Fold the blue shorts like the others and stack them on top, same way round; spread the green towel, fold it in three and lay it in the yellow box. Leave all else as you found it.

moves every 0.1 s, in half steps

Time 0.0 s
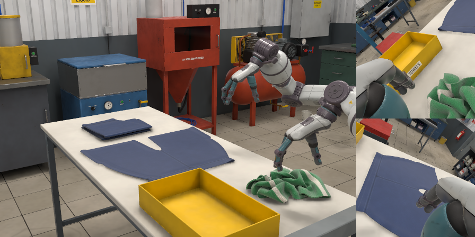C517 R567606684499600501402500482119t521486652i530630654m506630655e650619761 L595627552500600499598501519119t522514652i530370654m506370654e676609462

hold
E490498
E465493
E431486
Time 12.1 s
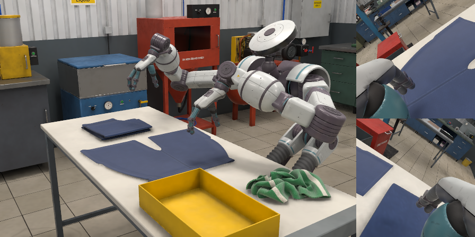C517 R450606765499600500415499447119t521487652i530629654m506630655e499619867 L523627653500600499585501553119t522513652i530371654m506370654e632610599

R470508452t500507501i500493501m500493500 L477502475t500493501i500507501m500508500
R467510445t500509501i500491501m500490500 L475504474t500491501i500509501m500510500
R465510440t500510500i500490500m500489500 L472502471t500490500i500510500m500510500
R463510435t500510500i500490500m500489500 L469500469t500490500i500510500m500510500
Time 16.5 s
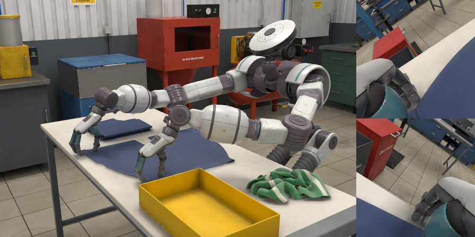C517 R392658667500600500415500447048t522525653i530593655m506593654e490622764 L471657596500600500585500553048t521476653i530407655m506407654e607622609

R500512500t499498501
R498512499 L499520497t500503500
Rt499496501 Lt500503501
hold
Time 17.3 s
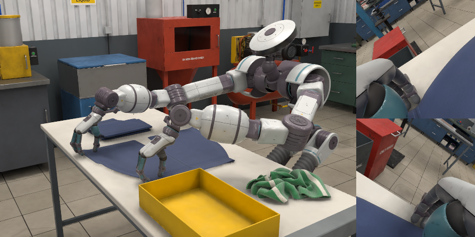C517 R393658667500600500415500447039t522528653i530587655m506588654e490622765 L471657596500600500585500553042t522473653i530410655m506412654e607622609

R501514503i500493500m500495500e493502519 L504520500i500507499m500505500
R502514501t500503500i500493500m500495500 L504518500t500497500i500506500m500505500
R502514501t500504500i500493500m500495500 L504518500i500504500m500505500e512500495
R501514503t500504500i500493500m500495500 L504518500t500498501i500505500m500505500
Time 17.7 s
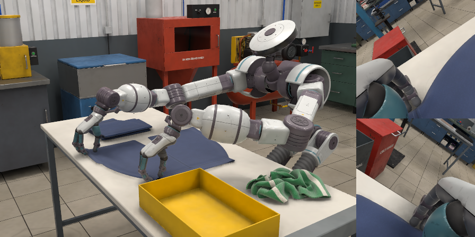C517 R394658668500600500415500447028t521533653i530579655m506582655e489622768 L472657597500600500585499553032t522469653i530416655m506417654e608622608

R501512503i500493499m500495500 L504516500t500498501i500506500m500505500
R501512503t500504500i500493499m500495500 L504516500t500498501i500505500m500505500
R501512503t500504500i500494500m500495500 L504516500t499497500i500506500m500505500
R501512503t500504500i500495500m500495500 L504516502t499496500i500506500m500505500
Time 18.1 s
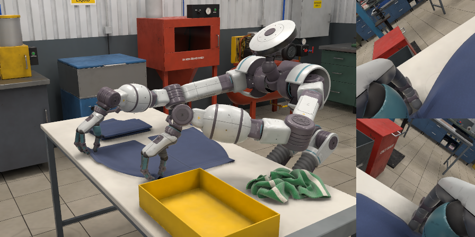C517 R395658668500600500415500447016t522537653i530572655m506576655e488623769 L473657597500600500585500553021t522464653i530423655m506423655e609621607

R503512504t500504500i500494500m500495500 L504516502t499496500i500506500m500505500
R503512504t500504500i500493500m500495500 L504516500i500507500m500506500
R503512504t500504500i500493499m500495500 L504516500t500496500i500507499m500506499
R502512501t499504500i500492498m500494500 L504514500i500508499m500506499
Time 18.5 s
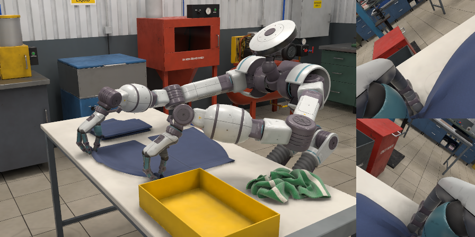C517 R396658669500600500415500447007t522542653i530567656m506570655e488624771 L474657598500600500585500553010t522460653i530430655m506430655e610622607

R501512503t499504500i500495498m500494499 L506514501t500497500i500507499m500505499
R503512504t500505500i500496499m500494499 L506514501t500497500i500506499m500505500
R504512504t499500500m500494500 Lt499497500i500507499m500504500
Rt500499500m500494500 L503514499t499497500i500502499m500505500
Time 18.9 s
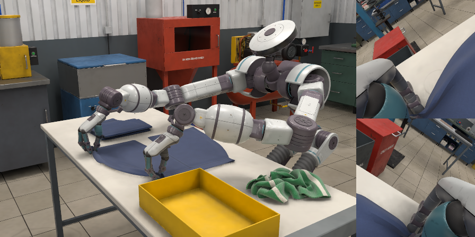C517 R396658669500600500415499447002t522544653i530568656m506566656e487625773 L475657598500600500585500553002t522456653i530434656m506434655e611622607

Rt501514496i499486495m500494497 L503514499t499496500m500506499
R499514502t503528490i499478491m501491494 Lt499495500m500502499
Rt504538483i498472487m501488492 Lt500493498i499509498m500504498
Ri495474488 Lt502480493i499518494m501509495
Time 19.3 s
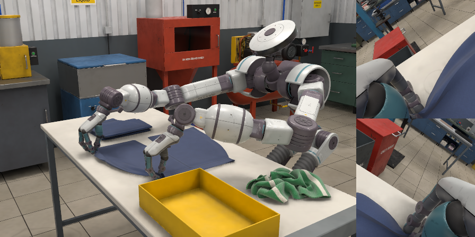C517 R397658670500600499415499447000t522546653i536561655m506564655e487625773 L475657599500600500585500553001t522455654i530433656m506434656e611622607

Rt504536484i492478489 Lt504468486i498527489m501514493
Ri496475488 Lt504465484i498528487m501514493
Lt504465484
Ri498473487 Lt503464484i497528487m501512494
Rm502487493
R496510503 L503514499
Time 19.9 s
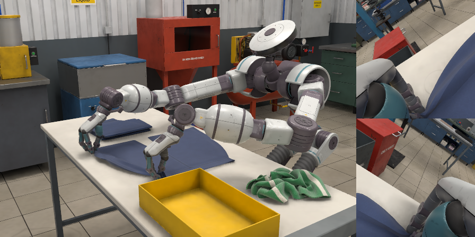C517 R397658669500600499415499447000t519547652i530564655m504564654e487625773 L475657598499600500585500553000t522455653i530436656m506439654e611622607

R496502503 L503510499t504463483m501513493
R498494504 L504504500
R502484505 L506496501
R504472504 L505490503
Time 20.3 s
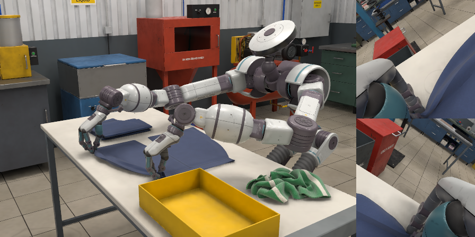C517 R397657670500600500415500447000t519547652i530564655m503563654e487624774 L475657599500600500585500553000t523455653i530436655m511439655e612622606

R507464504m503488494 L505482503
R511462505 L505478503
R512462508 L508478502
R513458509 L507478504
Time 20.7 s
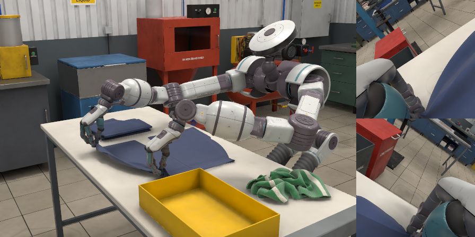C517 R399649671500600500415500447000t519547652i530564655m504563654e486621776 L477653599500600500585500553000t523455653i530436655m511439655e612620606

R515454510 L507476504
R517452511t507535484 L508474506499500502500
R522450513499500502500 L513474506e513486493
R526448515 L513476506499500502500e514486494
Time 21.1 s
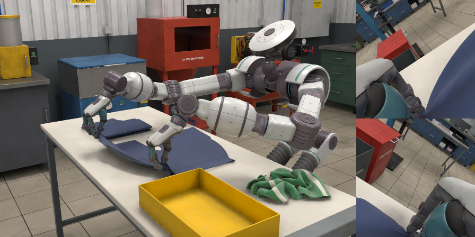C517 R403639673499600499415499447000t519547652i530564655m504563654e485619780 L478647600499600500585501553000t523455653i530436655m511439655e614618605

R529444519499500502500e495494524 L513476509498500504500
R532442521499500502500 L515476510
R536448522499500502500 L516478508499500502500
R538446521 L515476510499500502500
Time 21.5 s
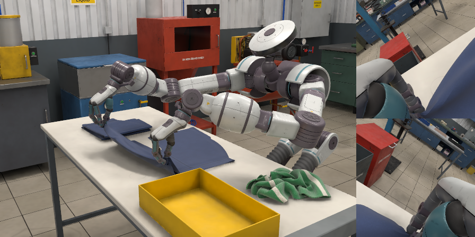C517 R409627677496600498415496447000t519547652i530564655m504563654e483617786 L481642602497600498585503553000t523455653i530436655m511439655e617616604

R539450524499498502500 L517480511499500502500
R539452524499498502500 L518482509498500504500
R539458524497500501500 L515484510496500503500
R541462525499500502500 L515484510496500503500
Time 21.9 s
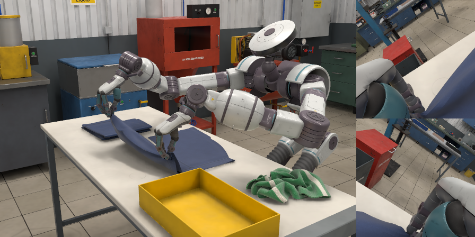C517 R418617682494600496416493447000t519547652i530564655m504563654e482615794 L485638604495600497584506553000t523455653i530436655m511439655e620616602

R541468525498500504500 L517486511498500504500
R541468525e499504524 L518486509498500504500
R542472523499500502500e499504524 L515488510498500504500
R539474524499500502500e498500526 L515488510498500504500e516492495
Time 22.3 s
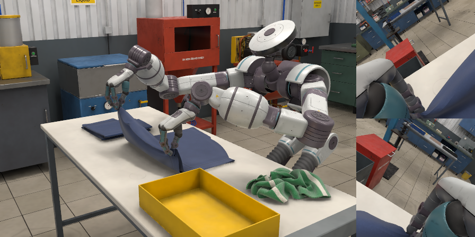C517 R426610687491599495416490447000t519547652i530564655m504564654e482616800 L488635606492600495584510553000t523455653i530436655m511439655e624615601

R538478523499500502500 L515492510e516490495
R538478523499500502500 L513490509498500504500e515496496
R535482520499500502500 L512492508e513500497
R531486518499500502500 L513494506499500502500
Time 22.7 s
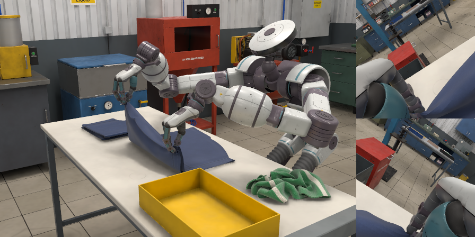C517 R434606692489599493416487447000t519547652i530564655m504564654e481615805 L491633608489599494584512553000t523455653i530436655m511439655e627614600

R525490517 L511496505499500502500
R521490515498500499500 L509498504
R514494507
R505498503 L502500501
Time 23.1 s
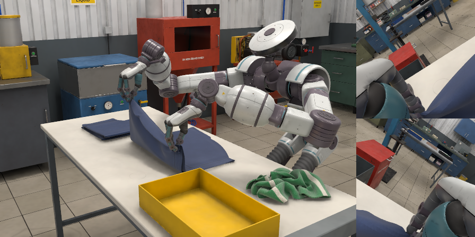C517 R439604695488599492416486447000t519547652i530564655m504563654e482616809 L493633609488599493584513553000t523455653i530436655m511439655e629615600

hold
hold
hold
hold
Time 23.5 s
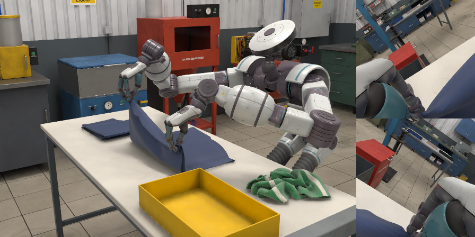C517 R439604695489599492416486447000t519547652i530564655m504563654e482616809 L493633609489599493584513553000t523455653i530436655m511439655e629615600

L500498500497500501500
hold
hold
hold
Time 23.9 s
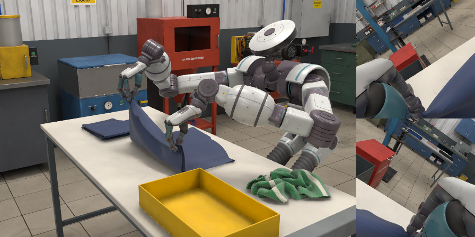C517 R439604695489599492416486447000t519547652i530564655m504563654e482616809 L492633609488599492584514553000t523455653i530436655m511439655e629615600

hold
hold
B496500500
B484500500
B468500500
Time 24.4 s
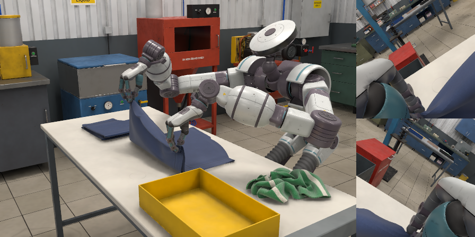C517 R441605696489599493416487447000t519547652i530564655m504564654e484616810 L495634611489599493584513553000t523455653i530436655m511439655e631615601

B454500500
B447500500
B448500501
B456500501
